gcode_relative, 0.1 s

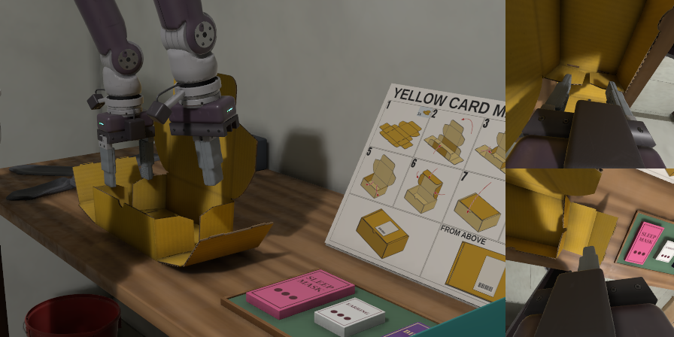R 455 -146 151, 17 1 -99, 45 -89 7, 0. L 456 156 83, 1 1 -100, -100 -3 -1, 67. Base. Camera -161 -1139 475, 55 79 -26, 82 -57 -1

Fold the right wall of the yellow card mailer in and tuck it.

T1 G91 G1 X3.3 Y-8.5 Z-2.1 A0.0 B-1.8 C-1.5 S0.4
T2 G91 G1 X0.0 Y0.0 Z0.0 A0.0 B0.0 C0.0 S67.5
